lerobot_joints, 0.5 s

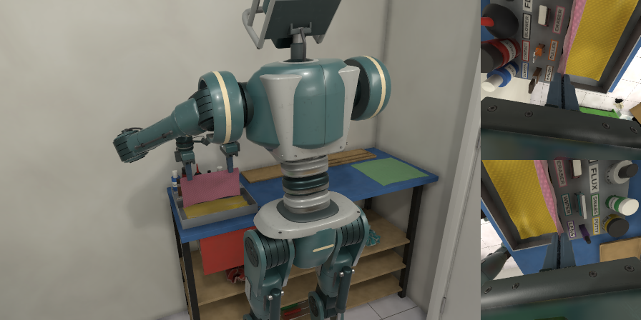R joints 70 -5 -91 61 72 -82 -22, 471 80 138, -1 0 -100, 100 -1 -1, 2. L joints 55 47 -69 93 67 -86 -48, 470 253 139, 0 0 -100, -100 1 0, 2. Torso joints 504. Base. Camera -747 416 685, 88 -28 -37, -32 -94 -6
{"right_j1.pos": 70.3, "right_j2.pos": -4.6, "right_j3.pos": -90.5, "right_j4.pos": 61.2, "right_j5.pos": 72.4, "right_j6.pos": -82.0, "right_j7.pos": -22.3, "right_grip.pos": 2, "left_j1.pos": 55.3, "left_j2.pos": 47.1, "left_j3.pos": -69.1, "left_j4.pos": 93.4, "left_j5.pos": 66.9, "left_j6.pos": -85.8, "left_j7.pos": -47.9, "left_grip.pos": 2, "t1.pos": 504.0, "forward.pos": 0.0, "left.pos": 0.0, "turn_left.pos": 0.0}

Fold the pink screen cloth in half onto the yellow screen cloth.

{"right_j1.pos": 71.3, "right_j2.pos": -5.5, "right_j3.pos": -91.4, "right_j4.pos": 58.3, "right_j5.pos": 73.7, "right_j6.pos": -80.7, "right_j7.pos": -24.1, "right_grip.pos": 0, "left_j1.pos": 56.0, "left_j2.pos": 45.7, "left_j3.pos": -69.1, "left_j4.pos": 90.9, "left_j5.pos": 66.9, "left_j6.pos": -85.8, "left_j7.pos": -49.1, "left_grip.pos": 0, "t1.pos": 504.6, "forward.pos": 0.0, "left.pos": -0.1, "turn_left.pos": 0.0}
